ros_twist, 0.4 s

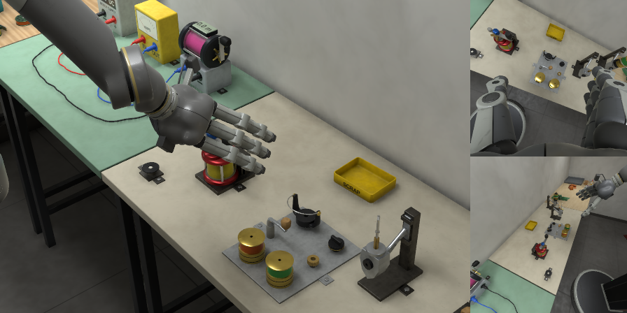R 399 -370 337, 61 -17 -78, -3 -98 19, 152, tips 0 -92 176, 30 90 178, 0 90 178, -30 90 178. Camera -539 -1030 1159, 67 45 -60, 53 -85 -4

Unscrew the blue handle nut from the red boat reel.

twist: {linear: {x: 0.052, y: 0.025, z: -0.055}, angular: {x: 0.07, y: 0.07, z: -0.05}}
gripper: {position: 0.152}
thumb: {thumb_x: 0.000, thumb_y: 0.000, thumb_z: 0.000}
index: {index_x: 0.000, index_y: 0.000, index_z: 0.000}
middle: {middle_x: 0.000, middle_y: 0.000, middle_z: 0.000}
ring: {ring_x: 0.000, ring_y: 0.000, ring_z: 0.000}
